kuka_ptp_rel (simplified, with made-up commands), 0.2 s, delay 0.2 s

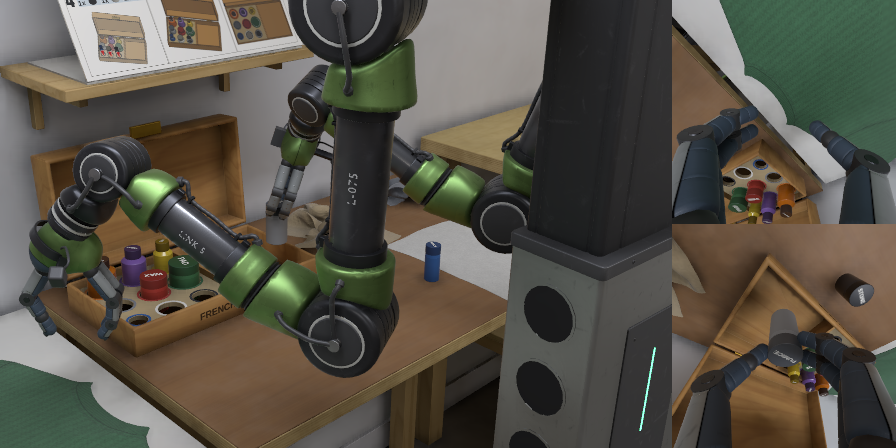R joints -30 10 112 -32 -91 -113, 538 -4 976, 21 24 -95, -77 64 -1, 30, tips 0 -24 145, 12 22 146, -12 24 146. L joints 31 -5 128 -11 -85 -160, 402 430 953, 4 -4 -100, 61 80 -1, 56, tips 0 37 145, 12 -36 147, -12 -36 147. Torso joints 656. Base. Camera -590 818 1527, 70 -59 -39, -64 -77 1

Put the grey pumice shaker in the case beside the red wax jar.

R: PTP_REL {A1 -4.06, A2 3.40, A3 -4.93, A4 -1.84, A5 -0.83, A6 3.73}
R: GRIP(15.3)
L: PTP_REL {A1 1.31, A2 0.14, A3 -0.13, A4 -0.33, A5 -0.19, A6 0.72}
L: GRIP(55.9)
